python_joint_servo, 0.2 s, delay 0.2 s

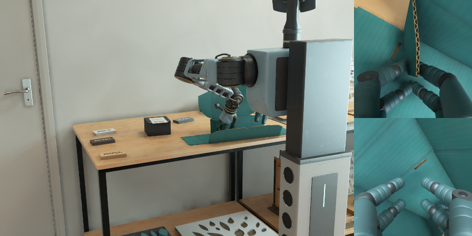R joints 71 47 -83 90 96 -71 -99, 497 -150 69, -5 37 -93, -73 62 28, 22, tips 19 -19 131, 19 19 131, -19 19 131, -19 -19 131. L joints 89 17 -117 94 -125 62 28, 524 38 23, 46 2 -89, 37 -91 18, 0, tips 19 1 129, 19 -12 130, -19 -7 127, -19 3 129. Torso joints 690. Base. Camera -1174 869 545, 92 -32 -23, -33 -94 -3
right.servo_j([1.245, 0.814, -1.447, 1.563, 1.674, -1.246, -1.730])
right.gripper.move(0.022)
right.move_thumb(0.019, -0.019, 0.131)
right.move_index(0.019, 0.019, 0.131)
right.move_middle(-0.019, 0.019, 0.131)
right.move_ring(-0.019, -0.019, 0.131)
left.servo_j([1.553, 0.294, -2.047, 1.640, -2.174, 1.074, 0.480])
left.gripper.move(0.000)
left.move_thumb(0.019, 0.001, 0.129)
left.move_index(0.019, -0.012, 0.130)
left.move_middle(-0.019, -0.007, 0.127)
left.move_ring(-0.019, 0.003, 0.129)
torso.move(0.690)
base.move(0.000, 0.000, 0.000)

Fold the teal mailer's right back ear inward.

right.servo_j([1.055, 1.020, -1.322, 1.437, 2.015, -0.998, -1.565])
right.gripper.move(0.009)
right.move_thumb(0.019, -0.018, 0.130)
right.move_index(0.019, 0.018, 0.131)
right.move_middle(-0.019, 0.018, 0.131)
right.move_ring(-0.019, -0.018, 0.131)
left.servo_j([1.523, 0.273, -2.060, 1.612, -2.187, 1.057, 0.489])
left.move_thumb(0.019, -0.017, 0.118)
left.move_index(0.019, 0.018, 0.112)
left.move_middle(-0.019, 0.017, 0.113)
left.move_ring(-0.019, -0.024, 0.110)
